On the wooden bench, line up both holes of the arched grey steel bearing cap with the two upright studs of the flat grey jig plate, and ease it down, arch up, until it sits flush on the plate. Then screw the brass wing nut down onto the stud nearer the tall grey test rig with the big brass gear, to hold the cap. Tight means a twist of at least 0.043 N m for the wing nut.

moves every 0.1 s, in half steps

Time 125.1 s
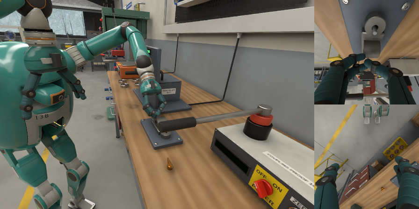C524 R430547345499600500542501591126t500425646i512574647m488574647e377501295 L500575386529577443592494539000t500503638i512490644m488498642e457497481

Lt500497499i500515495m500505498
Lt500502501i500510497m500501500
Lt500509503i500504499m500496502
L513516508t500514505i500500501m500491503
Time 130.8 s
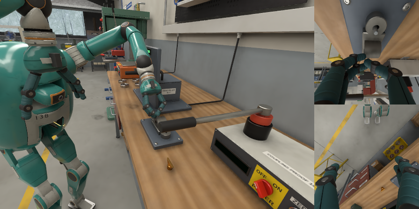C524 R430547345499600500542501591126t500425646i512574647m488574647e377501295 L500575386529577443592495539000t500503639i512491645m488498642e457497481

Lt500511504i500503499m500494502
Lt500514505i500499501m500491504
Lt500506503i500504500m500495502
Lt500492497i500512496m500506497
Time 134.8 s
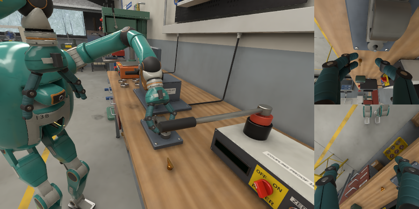C524 R430547345499600500542501591126t500425646i512574647m488574647e377501295 L506579365522586453593497538040t500529646i512473647m488472647e462503459

L514526419511500508500
L514524421511500506500
L515524427511502506500
L514522435509500507500
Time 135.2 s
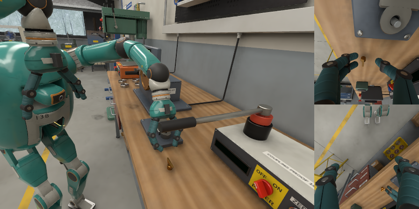C524 R430547345499600500542501591126t500425646i512574647m488574647e377501295 L509584349515591461593500536040t500529646i512473647m488472647e461515436

L513518450507500505500
L509510466504500501500
L506504485
hold
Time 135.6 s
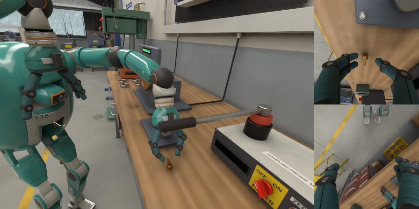C524 R430547345499600500542501591126t500425646i512574647m488574647e377501295 L510586342514592463593500536040t500529646i512473647m488472647e456524422

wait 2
L500500500
hold
L500500500
hold
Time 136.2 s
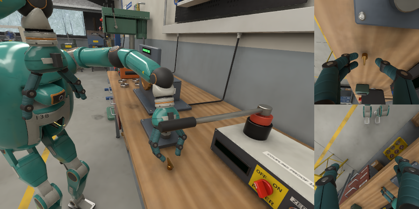C524 R430547345499600500542501591126t500425646i512574647m488574647e377501295 L511586343514592463593500536040t500529646i512473647m488472647e456524423

L499502496t500495500i500505500m500505500
L498506488500502502500i500506500m500506500
L497510480t500495500i500506500
L499516480500502500500t500495500i500506500m500506500
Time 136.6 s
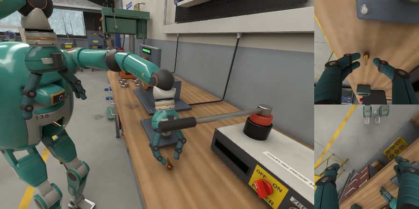C524 R430547345499600500542501591126t500425646i512574647m488574647e377501295 L510587340513592463594501535029t500524646i512478647m488478647e454528418

L502520486t500495500i500506500m500506500
L501514494t500495500i500506500m500506500
Lt500495500i500506500m500506500
Lt500495500i500506500m500506500
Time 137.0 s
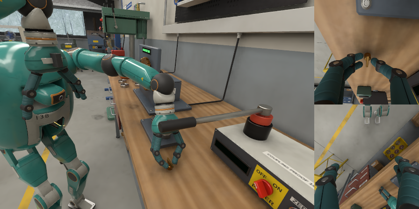C524 R430547345499600500542501591126t500425646i512574647m488574647e377501295 L510589338513592463594500535016t500518646i512485647m488485647e451532414

Lt500495500i500506500m500506500
Lt500495500i500506500m500506500
Lt500495500i500506500m500506500
Lt500495500i500506500m500506500
